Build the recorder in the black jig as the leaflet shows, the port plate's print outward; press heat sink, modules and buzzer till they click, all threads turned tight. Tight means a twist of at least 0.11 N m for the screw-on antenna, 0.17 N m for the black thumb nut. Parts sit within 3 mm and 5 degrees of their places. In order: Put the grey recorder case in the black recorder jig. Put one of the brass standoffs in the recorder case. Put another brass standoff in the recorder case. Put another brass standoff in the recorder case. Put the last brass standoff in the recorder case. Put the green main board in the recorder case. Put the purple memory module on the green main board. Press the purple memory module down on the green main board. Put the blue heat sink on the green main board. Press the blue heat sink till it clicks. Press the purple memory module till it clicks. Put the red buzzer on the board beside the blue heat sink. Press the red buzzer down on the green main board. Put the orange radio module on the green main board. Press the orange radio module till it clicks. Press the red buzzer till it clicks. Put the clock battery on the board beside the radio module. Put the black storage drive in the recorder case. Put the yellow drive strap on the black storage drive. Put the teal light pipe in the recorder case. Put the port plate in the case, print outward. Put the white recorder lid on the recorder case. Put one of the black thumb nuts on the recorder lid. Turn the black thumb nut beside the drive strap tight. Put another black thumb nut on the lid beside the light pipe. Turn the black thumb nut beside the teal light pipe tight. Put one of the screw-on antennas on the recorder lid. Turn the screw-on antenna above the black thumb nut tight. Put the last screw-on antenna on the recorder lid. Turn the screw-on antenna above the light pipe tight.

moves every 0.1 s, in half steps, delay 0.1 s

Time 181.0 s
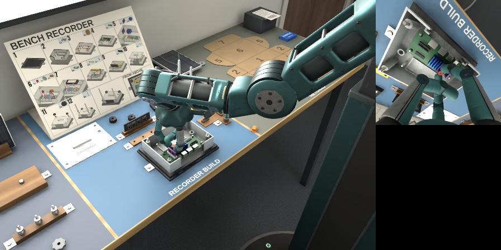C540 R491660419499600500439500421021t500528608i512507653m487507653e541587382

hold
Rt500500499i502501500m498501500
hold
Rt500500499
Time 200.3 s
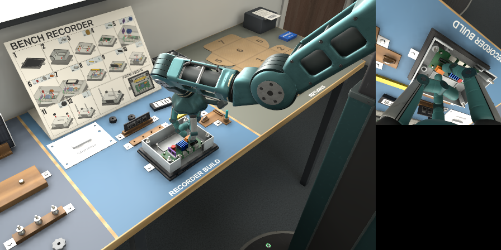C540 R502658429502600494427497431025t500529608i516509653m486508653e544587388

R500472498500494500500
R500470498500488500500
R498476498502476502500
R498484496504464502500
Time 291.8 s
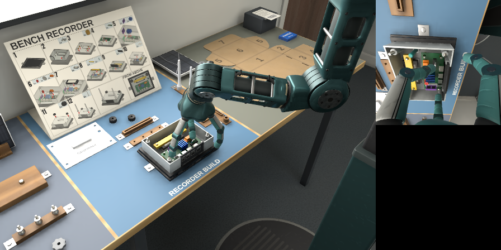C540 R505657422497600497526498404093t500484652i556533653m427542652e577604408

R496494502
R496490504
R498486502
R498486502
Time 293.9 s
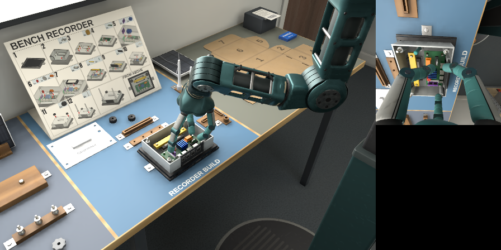C540 R504653422497600497526498404062t500484652i516509653m427542652e576604408

R498502500500500502500
R498504502502500502500
R496506502504500504500
R494508502504500506500
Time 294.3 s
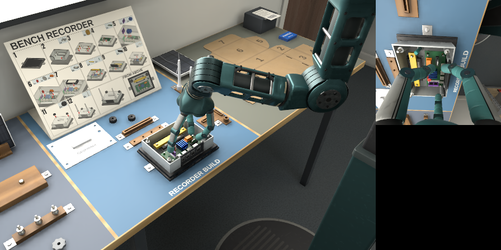C540 R504654423496600497526499404060t500484652i514508653m427542652e577604408

R494510502
R498510502502500502500
R498510502502500502500
R498508500
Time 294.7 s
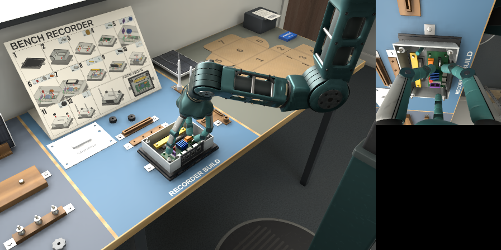C540 R503656423493600500526501404060t500484652i514508653m427542652e577604408

R498504502
R498502502
R498502502
R498500502
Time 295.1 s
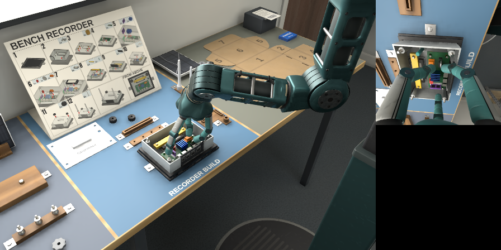C540 R502657423493600500526502404060t500484652i514508653m427542652e577604408

R498500502
hold
hold
hold
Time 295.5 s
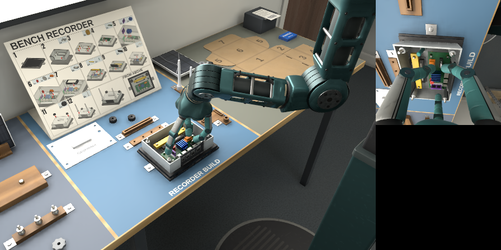C540 R502657424493600500526502404060t500484652i514508653m427542652e577604408

hold
R498500502
hold
hold
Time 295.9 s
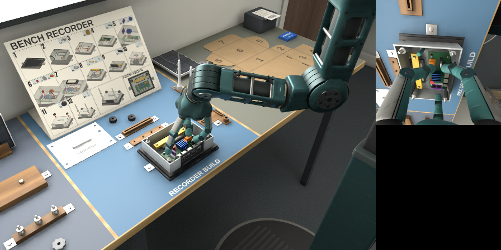C540 R502657424493600500526502404060t500484652i514508653m427542652e577604408

hold
hold
hold
hold
hold
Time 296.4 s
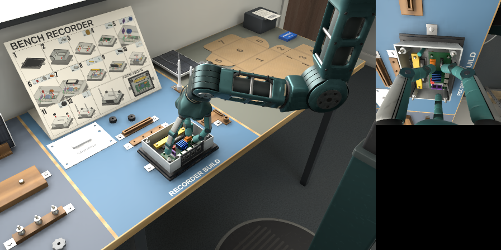C540 R502657424493600500526502404060t500484652i514508653m427542652e577604408

R498500502
hold
hold
hold
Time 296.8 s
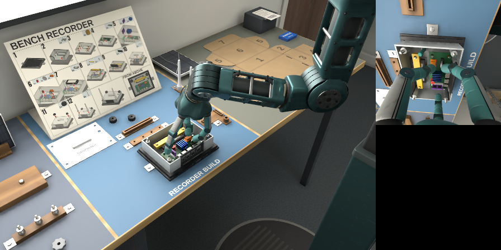C540 R502657424493600500526502404060t500484652i514508653m427542652e577604408

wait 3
R502500498
hold
R502500498
R502498498
R504498498
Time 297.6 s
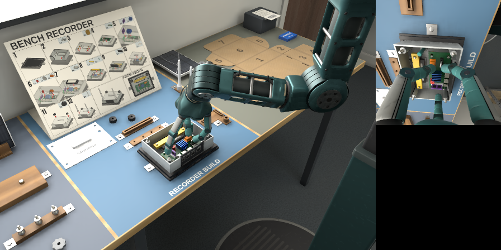C540 R502657424493600500526502404060t500484652i514508653m427542652e577604408

R502500498
hold
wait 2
Rt500508500i497498500
hold
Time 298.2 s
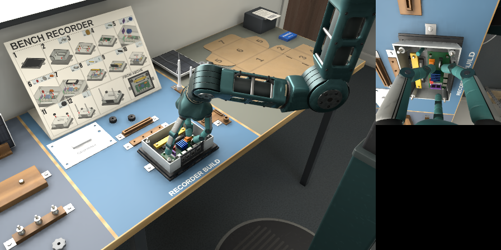C540 R502657423493600500526502404060t500484652i514508653m427542652e577604408

Rt500506500
hold
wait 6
R502500502
hold
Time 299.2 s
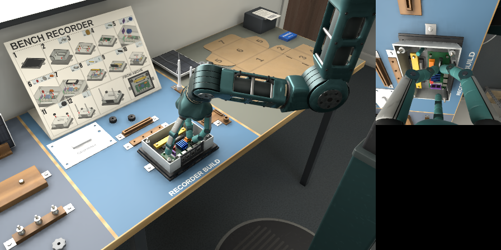C540 R502657423493600500526502404053t500492652i511506653m427542652e577604408

R504502502
R504502502
R504502502
R504500502
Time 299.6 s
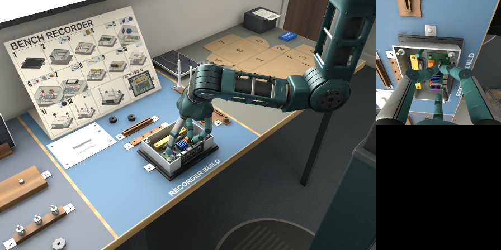C540 R503657424493600500526502404053t500492652i511506653m427542652e578604408

R504502502
R504502500
hold
hold
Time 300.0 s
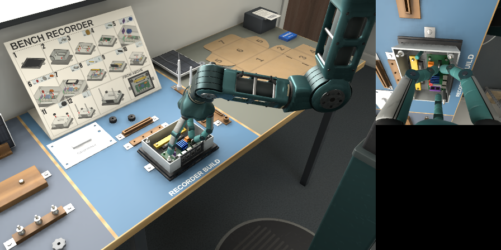C540 R504657424493600500526502404053t500492652i511506653m427542652e579604408

hold
hold
R502500500502498498500
R504500500502496496500
R506500499502494496500
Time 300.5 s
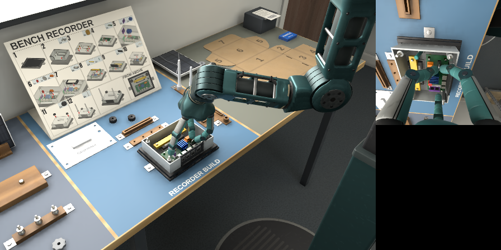C540 R504657424494600501527502404053t500492652i511506653m427542652e579604408

R504500502
hold
hold
hold
hold
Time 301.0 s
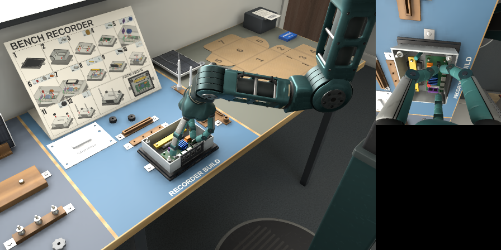C540 R505657424495600501529502404053t500492652i511506653m427542652e579604408

hold
R500500498
R498498498
R496498496
hold
R496500496
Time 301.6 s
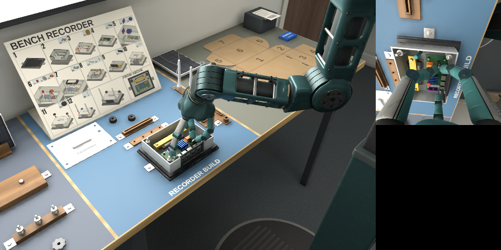C540 R504657424495600501529502404053t500492652i511506653m427542652e579604408

R496500498
R496498498
hold
R498500500
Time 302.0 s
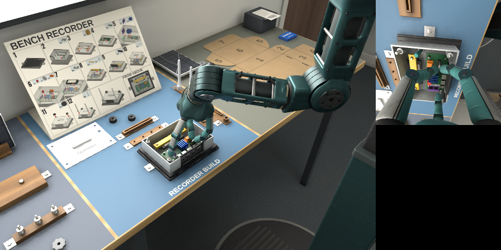C540 R504657423495600501529502404053t500492652i511506653m427542652e578604408

hold
R498500502
R498500502
hold
hold
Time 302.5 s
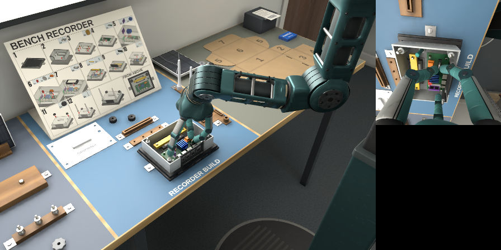C540 R503657424495600501529502404053t500492652i511506653m427542652e577604408

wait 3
R500498500
hold
R500492500
R500488500
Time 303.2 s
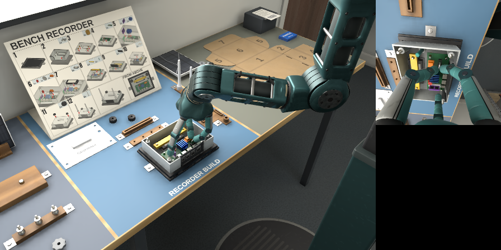C540 R503657424495600501529502404053t500492652i511506653m427542652e577604408

R500484500
R500482500
R500484500
R500490500
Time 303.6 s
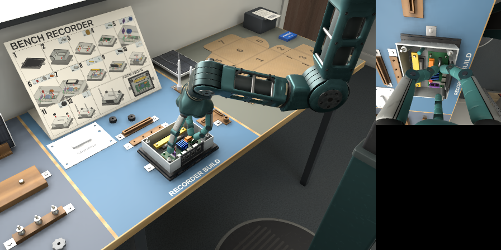C540 R503654424495600501529502404053t500492652i511506653m427542652e577604408

R500494500
hold
hold
hold
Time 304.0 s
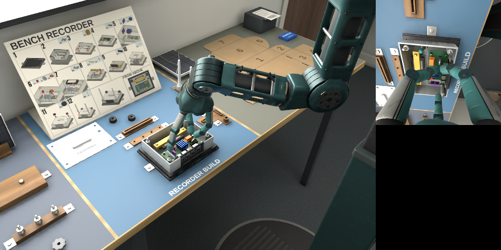C540 R503652424495600501529502404053t500492652i511506653m427542652e577604408

R500498500
R500496500
R500492500
R500492500
hold
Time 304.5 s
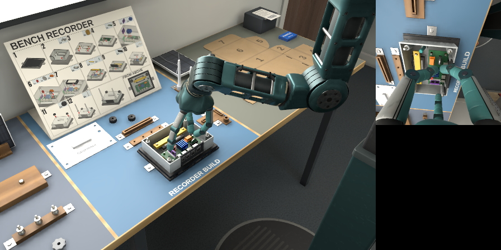C540 R503651423495600501529502404053t500492652i511506653m427542652e577604408

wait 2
Rt500496502i503502501
Rt500478507i518510506
Rt500451507i540523506
Rt500439500i552530500
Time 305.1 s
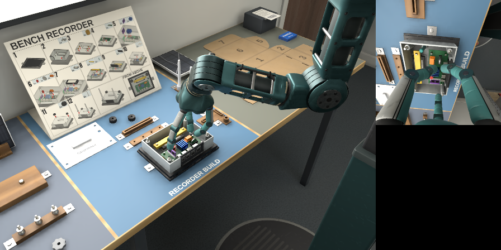C540 R503651423495600501529502404062t500484656i516509655m427542652e577604408

Rt500447493i544526494
Rt500470492
hold
hold
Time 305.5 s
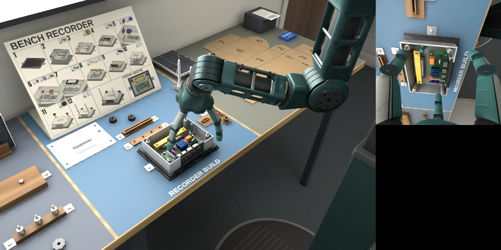C540 R503651423495600501529502404147t500418654i569540654m427542652e577604408

Rt500501500
Rt500501500
R494496501500498498500t500510500i496498499m505497500
R482490502500496498500t500513500i491495500m510494500
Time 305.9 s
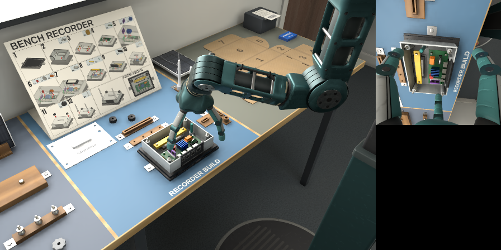C540 R503651423495600501529502404148t500416652i573542653m427542652e577604408

R462482501500494500500t500511500i490494500m510494500
R438472503500490500500t500507500i490494500m510494500
R416462503502486498500t500505500i491495500m510494500
R398452505502484498500t500504500i491495500m510494500
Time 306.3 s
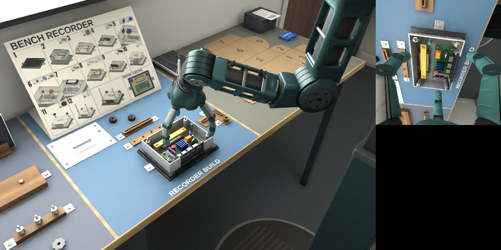C540 R496647424496600501534502406124t500430653i561535653m439535653e569604408

R390448503500484498500t500505500i491495500m510494500
R386446506500484498500t500507500i491495500m510494500
R386446506500482498500t500508500i490494500m510494500
R388446505500482500500t500509500i490494500m510494499
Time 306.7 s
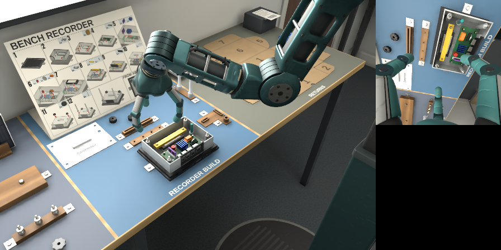C540 R474637425498600501544502410101t500437653i550529653m452528653e547599408

R390446505500482500500t500508500i490494498m510494494
R388446505500482500500t500508500i490494493m510494490
R388446505500482500500t500508500i490494488m511494486
R388446505500484500500t500511496i489494486m510494489
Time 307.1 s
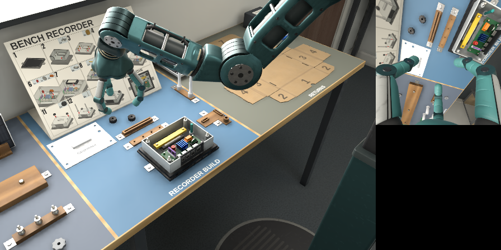C540 R451626426499600501555501417073t500447653i537521650m466520647e525588409

R394450505500484500500t500512491i490495490m508495494
R406456504500486500500t500511488i495497495m502499498
R428466502500488500500t500512488m503498500
R450476502498492502500t500510492i497498500m502499500
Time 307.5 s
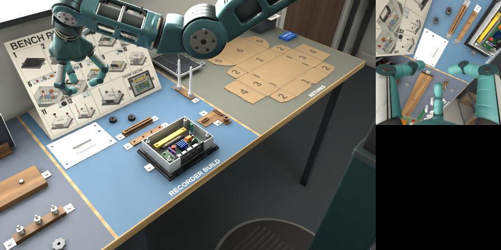C540 R430616427500600500565500424046t500462644i525514636m476514636e506569410

R472486502498496502500t500508496
Rt500500503i494496497m506496497
Rt500494503i499500500m501500500
Rt500499499
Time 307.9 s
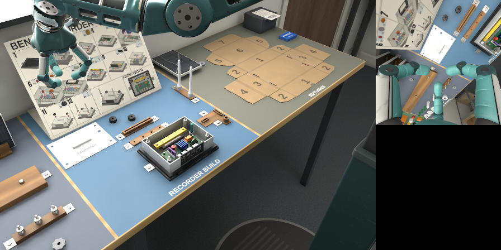C540 R423612427500600500567500426035t500472637i521512636m479512636e500560411

Rt500506497i500500501m499500501
R500504500t500506498i501501501m498501501
R500512500e500510498
R500524500e500524498
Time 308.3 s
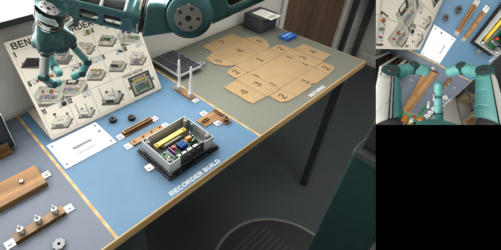C540 R423613427500600500567500426033t500474637i521512636m479512636e500561411

R500536500e500538498
R500546500e500544498
R500554500e500546500
R500552500e500544500
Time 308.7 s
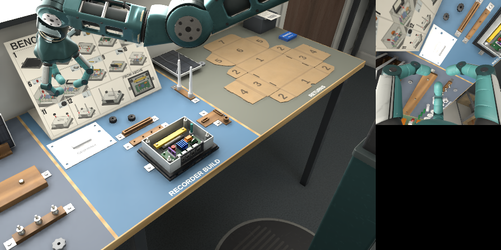C540 R423620427500600500567500426035t500474637i522513636m478513637e501567411

R500546500e500544500
R500542500e500544500
R502542500e500544500
R500540500e500542500
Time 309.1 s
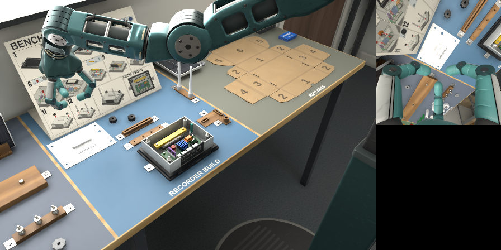C540 R423630427500600500567500426035t500474637i522513637m478513637e501576411

R500542500e500542500
R500540500e500542500
R500542500e500542500
R500540500e500542500
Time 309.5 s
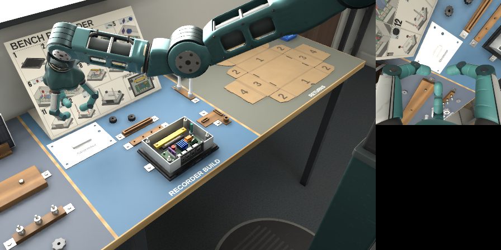C540 R423639427500600500567500426035t500474637i522513637m478513637e501585411

R500544500e500542500
R500540500e500542500
R500542500e500542500
R500542500e500542500
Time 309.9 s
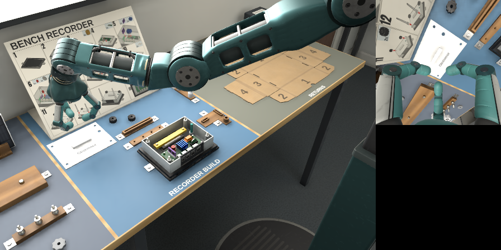C540 R423647427500600500567500426035t500474637i522513637m478513637e501593411

R500540500e500542500
R500532500e500542500
R500520500e500532500
hold
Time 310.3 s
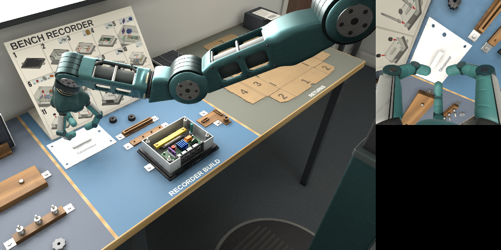C540 R423655427500600500567500426035t500474637i522513637m478513637e501602411

hold
hold
hold
R502504502
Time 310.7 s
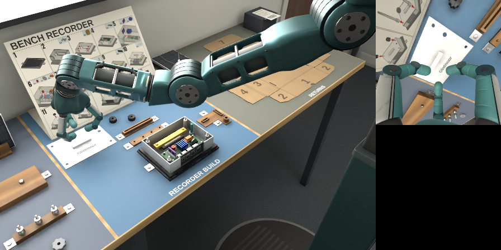C540 R423656427500600500567500426035t500474637i522513637m478513637e500604411

R502508502
R502518502
R502530500502500498500
R502542500
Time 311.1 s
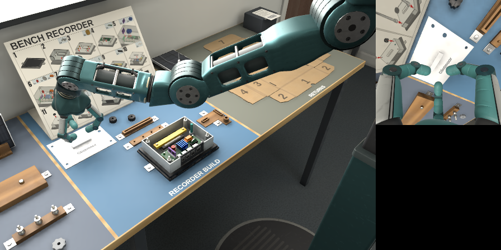C540 R423658427500600500567500426035t500474637i522513637m478513637e501604411

R500546500
R500544500
R500536502
R500524500
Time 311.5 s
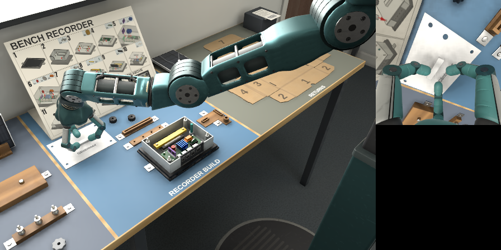C540 R423667427501600500567500426035t500474637i522513637m478513637e500604411

R500514500
hold
hold
hold
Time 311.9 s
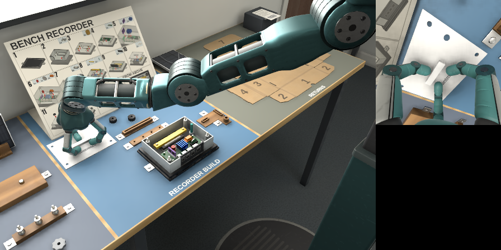C540 R423670427501600500567500426035t500474637i522513637m478513636e500603411

hold
Rt500504500i496497500m504498500
hold
Rt500504500i496497500m504498500
Rt500498500i496497500m504498500
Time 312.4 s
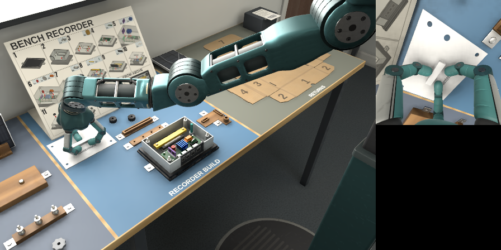C540 R423670427501600500567500426027t500478636i519511636m481511636e500603411

Ri496497500m504498500
R500502500i496497500m504498500
Ri496498500m504498500
Ri496498500m504498500
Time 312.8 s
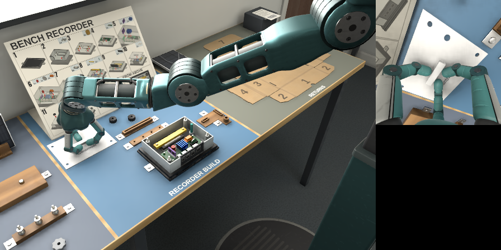C540 R423670427501600500567500426022t500476636i514508636m485509636e500603411

Ri496498500m504498500
Ri496498500m504498500
Ri496498500m504498500
Ri496498500m504498500
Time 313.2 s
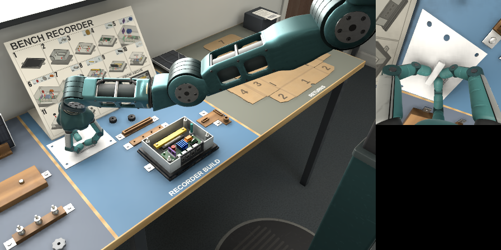C540 R423670427501600500567500426015t500476636i510506636m490506636e500603411

Ri496498500m504498500
Ri496498500m504498500
Rt500503500i498499500m502499500
Rt500505499i497498498m503499498
Rt500507497i495497495m505497495
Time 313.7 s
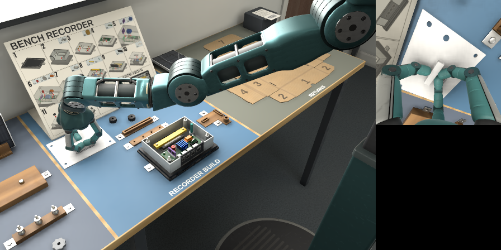C540 R423670427500600501567500426011t500475637i507504637m492504637e500603411

hold
Rt500505498
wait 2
R500498500
R500486500e502488500
R500466500e502474500
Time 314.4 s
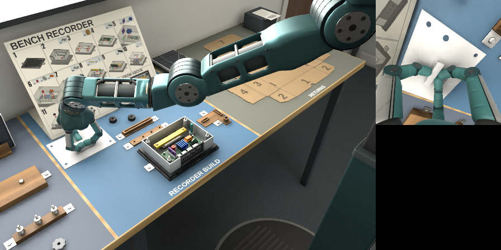C540 R423670427501600500567500426009t500477636i507504636m493504636e500603411

R498448500e504464500
R500448500e504464500
R500456500e502464500
R500464500e502464500
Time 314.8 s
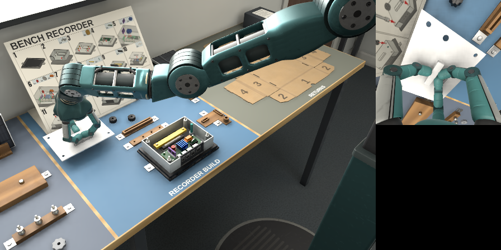C540 R423660427501600500567500426009t500477636i507504636m493504636e500597411

R500468500e502464500
R500466500e502462500
R500472500e500458500
Re500468500
